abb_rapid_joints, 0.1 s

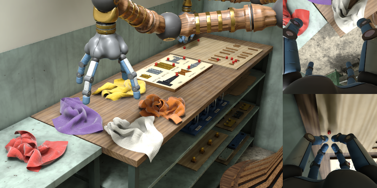R joints 54 78 -88 85 78 -91 -97, 751 -398 73, 0 0 -100, -60 80 0, 21, tips 0 -20 179, 20 -1 179, 0 20 179, -20 0 178. L joints 19 78 61 80 -71 -116 -2, 519 799 259, 0 0 -100, 0 -100 0, 195, tips 0 110 179, 110 0 179, 0 -110 179, -110 0 179. Torso joints 275. Base. Camera -95 1694 746, 43 -79 -43, -87 -49 2
T_ROB_R: MoveAbsJ [54.4,77.7,-87.6,85.1,77.6,-90.8,-96.9], vmax, fine, tool0;
T_ROB_R: g_MoveTo 21.0;
T_ROB_R: Set_thumb [0.0,-20.2,178.6];
T_ROB_R: Set_index [20.4,-0.5,178.5];
T_ROB_R: Set_middle [0.4,20.4,178.5];
T_ROB_R: Set_ring [-20.0,0.2,178.3];
T_ROB_L: MoveAbsJ [19.1,77.9,60.9,80.0,-71.1,-115.6,-1.6], vmax, fine, tool0;
T_ROB_L: g_MoveTo 195.4;
T_ROB_L: Set_thumb [0.0,109.7,178.8];
T_ROB_L: Set_index [109.8,0.0,178.8];
T_ROB_L: Set_middle [0.0,-109.8,178.8];
T_ROB_L: Set_ring [-109.8,0.0,178.8];
Set_torso [275.1];
Set_base [0.0,0.0,0.0];

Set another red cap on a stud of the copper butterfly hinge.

T_ROB_R: MoveAbsJ [55.2,76.6,-88.3,83.9,76.3,-89.9,-98.6], vmax, fine, tool0;
T_ROB_R: g_MoveTo 20.4;
T_ROB_R: Set_thumb [0.0,-20.3,178.6];
T_ROB_R: Set_index [19.9,-0.5,177.7];
T_ROB_R: Set_middle [0.3,19.8,178.2];
T_ROB_R: Set_ring [-20.4,0.2,178.4];
Set_base [-0.1,0.0,0.0];
